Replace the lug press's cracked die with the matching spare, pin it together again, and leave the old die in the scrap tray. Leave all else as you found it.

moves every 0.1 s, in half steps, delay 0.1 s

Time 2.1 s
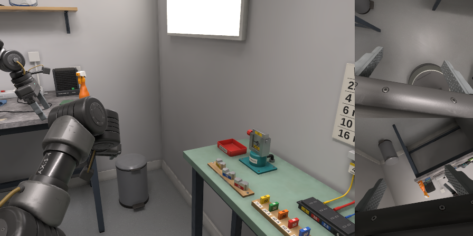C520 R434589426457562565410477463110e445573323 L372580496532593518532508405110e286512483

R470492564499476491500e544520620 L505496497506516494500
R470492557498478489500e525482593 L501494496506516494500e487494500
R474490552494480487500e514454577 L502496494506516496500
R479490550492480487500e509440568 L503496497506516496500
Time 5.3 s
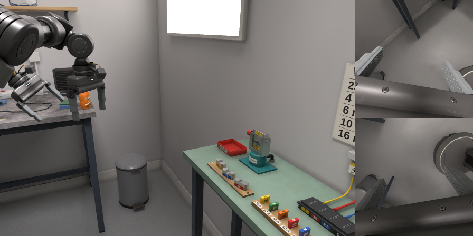C520 R427570460500600500456500410110e411506398 L383575490566575504461539417110e275513496

B531499480
R503502499 B537499475
R501500498 B544499473
B550499470
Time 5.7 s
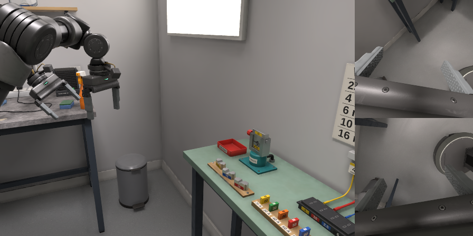C520 R440570463500600500451500413110e418506402 L397575496566575500455539419110e288513508

L503502503 B555498465
B559498461
L503500497500502500500 B563498460
B568497457
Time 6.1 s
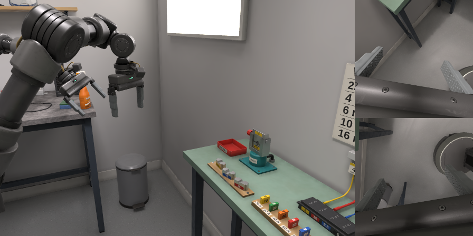C520 R460571468500600500442500419110e431506409 L421576505565575493447538424110e312513527

B571497454
B573497454
B575497454
B577496451
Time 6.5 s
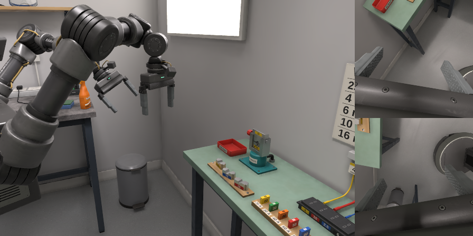C520 R486571471500600500432500427110e449506415 L452575512564575484437538432110e346514548

R501500498 B576496451
B575496453
B573497455
B573497456
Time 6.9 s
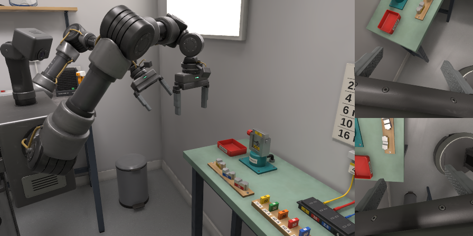C520 R514571469500600500422500438110e469506420 L486576515561575475428538442110e387514566

B570497456
B567497457
B562497460
B558498464
